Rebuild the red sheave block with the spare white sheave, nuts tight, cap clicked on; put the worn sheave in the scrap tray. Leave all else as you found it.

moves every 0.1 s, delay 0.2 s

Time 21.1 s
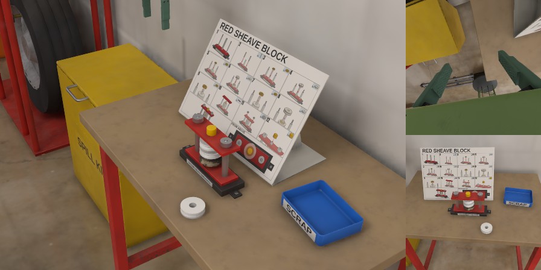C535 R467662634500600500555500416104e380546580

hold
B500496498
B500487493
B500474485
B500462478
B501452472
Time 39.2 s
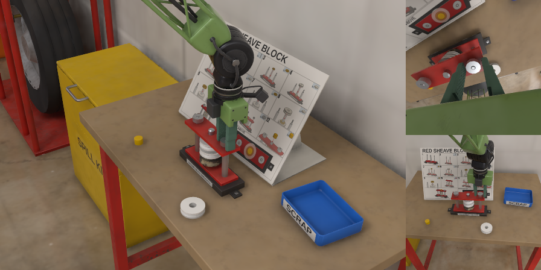C535 R517688507500600500528500404035e431550489

R500500500500541500500
R500500500500541500500
R500500500500540500500
R500500500500540500500
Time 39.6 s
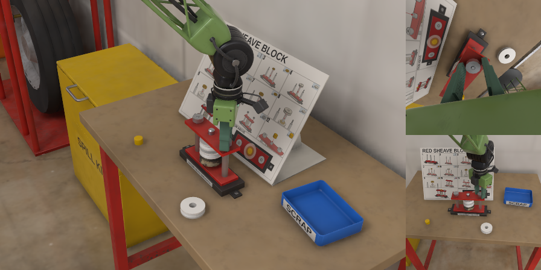C535 R517688507500600500461500408035e431550489

R500500500500541500500
R500500500500541500500
R500500500500541500500
R500500500500541500500
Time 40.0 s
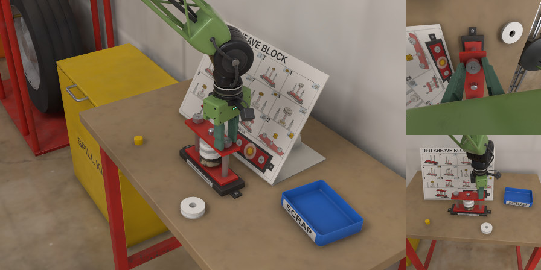C535 R517688507500600500415500447035e431550489

R500500500500540500500
R500500500500540500500
R500500500500541500500
R500500500500541500500
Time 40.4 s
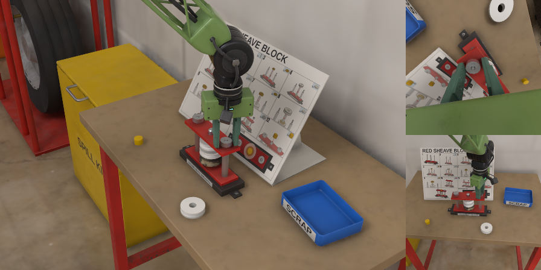C535 R517688507500600500400500496035e431550489

R500500500500535500465
hold
R500500500500496500500
R500500500500476500500
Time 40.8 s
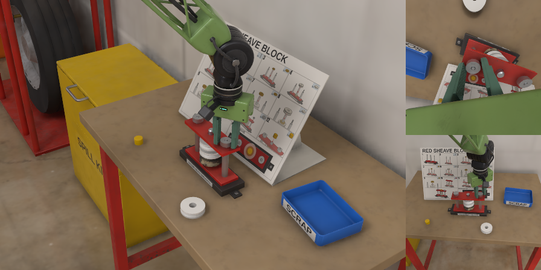C535 R517688507500600500409500542027e431550489

R500500500500463500500
R500500500500458500500
R499500500500458500500
R499500500500458500500
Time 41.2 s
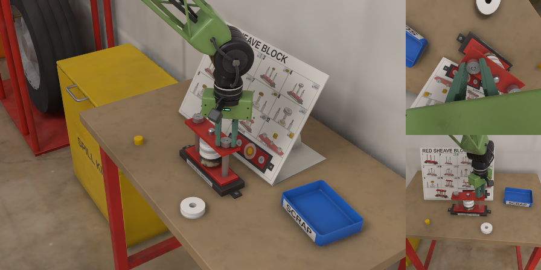C535 R517688507500600500401500489025e431550489

R499500500500458500500
R499500500500458500500
R499500500500458500500
R499500500500458500500
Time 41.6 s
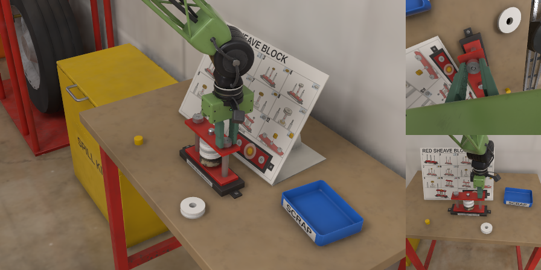C535 R517688507500600500426500433025e431550489

R499500500500458500500
R499500500500458500500
R499500500500458500500
R499500500500458500500
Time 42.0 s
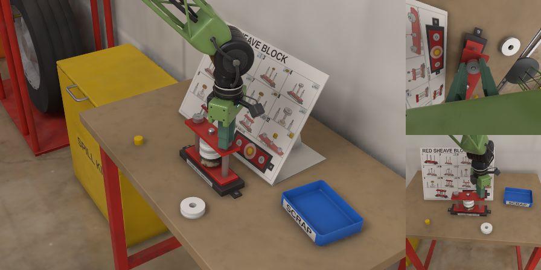C535 R517688507500600500472500404025e431550489

R499500500500458500500
R499500500500458500500
R499500499500458500500
R499500499500458500500
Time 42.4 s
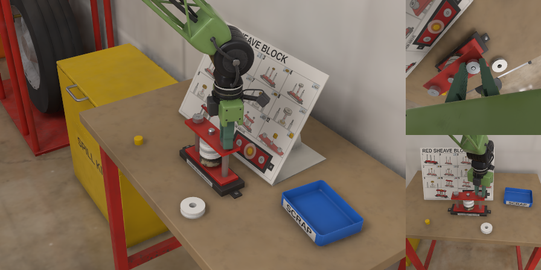C535 R517688507500600500541500409025e431550489

R499500499500458500500
R499500500500458500500
R499500499500458500500
R499500499500458500500
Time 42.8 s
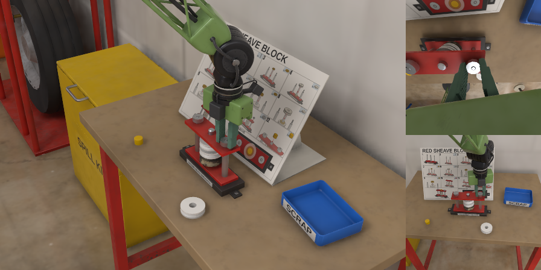C535 R517688507500600500582500443025e431550489

R499500499500458500500
R499500499500458500500
R499500499500458500500
R499500499500458500500
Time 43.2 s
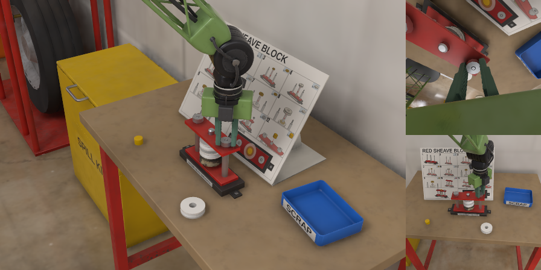C535 R517688507500600500600500510025e431550489

R499500499500458500500
R500500499500458500500
R500500499500458500500
R500500499500458500500
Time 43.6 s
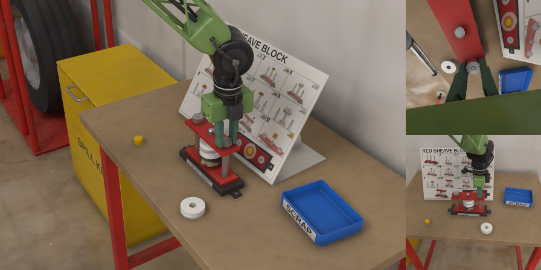C535 R517688507500600500575500566025e431550489

R500500499500458500500
R500500499500458500500
R500500499500459500500
R500500499500471500500
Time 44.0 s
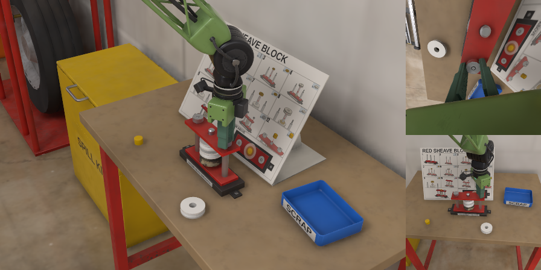C535 R517688507500600500529500596025e431550489

R500500499500487500500
hold
hold
R500500500500518500510
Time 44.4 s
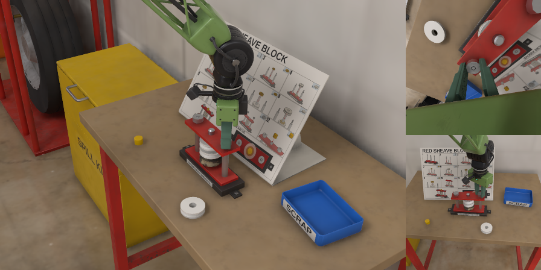C535 R517688507500600500503500600025e431550489

R500500500500534500500
R500500500500541500500
R500500500500541500500
R500500500500541500500
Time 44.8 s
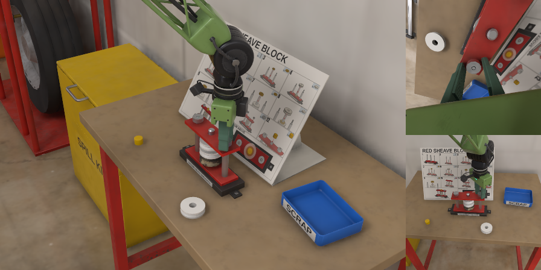C535 R517688507500600500541500591035e431550489

R500500500500541500500
R500500500500541500500
R500500500500541500500
R500500500500541500500
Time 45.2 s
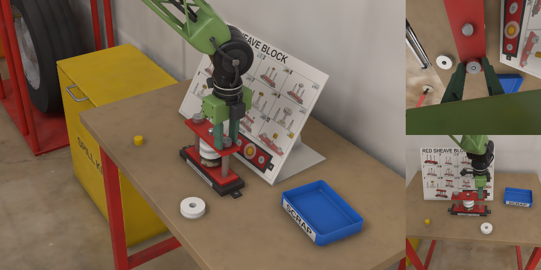C535 R517688507500600500590500544035e431550489

R500500500500540500500
R500500500500540500500
R500500500500541500500
R500500500500541500500
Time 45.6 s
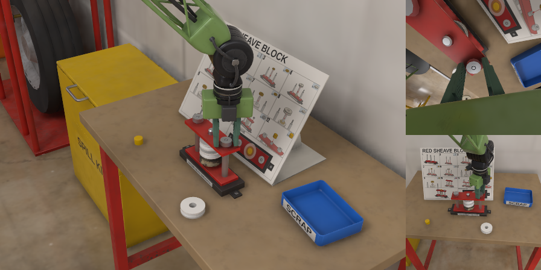C535 R517688507500600500599500485035e431549489

R500500500500541500500
R500500500500541500500
R500500500500540500500
R500500500500540500500
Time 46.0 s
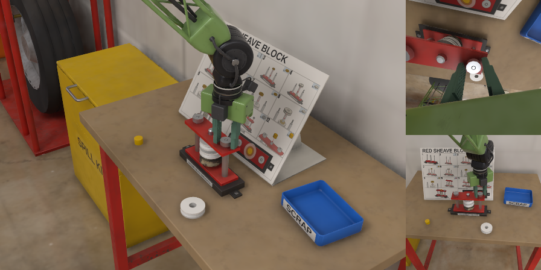C535 R517688507500600500578500437035e431549489

R500500500500541500500
R500500500501541500500
R500500500501541500500
R500500499500541500500
